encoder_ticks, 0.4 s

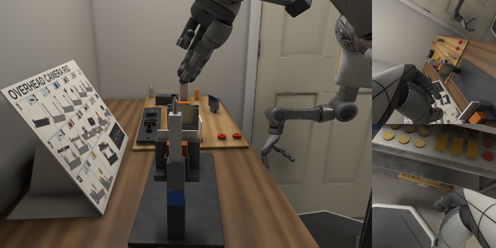R joints 2 14 -33 97 -155 86 -162, 300 -20 556, -62 1 -78, 73 36 -58, 104, tips 9 -10 133, 25 112 135, 7 113 135, -11 113 131. L joints -35 76 75 77 115 -102 -92, 272 804 1095, 45 20 -87, -47 88 -5, 15, tips 16 -35 135, 26 -66 136, 7 -66 135, -11 -44 71. Torso joints 672. Base. Camera 7 1220 1177, 51 -79 -33, -84 -54 0
2073,2204,1669,3150,288,3028,203,104,9,-10,133,25,112,135,7,113,135,-11,113,131,1645,2911,2905,2923,3351,888,999,15,16,-35,135,26,-66,136,7,-66,135,-11,-44,71,672,0,0,2048

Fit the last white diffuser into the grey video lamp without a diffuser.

2072,2204,1669,3151,288,3028,203,104,9,-10,133,25,112,135,7,113,135,-11,113,131,1645,2911,2905,2923,3351,887,999,34,12,-14,136,23,-91,139,5,-49,116,-11,-44,72,672,0,0,2048
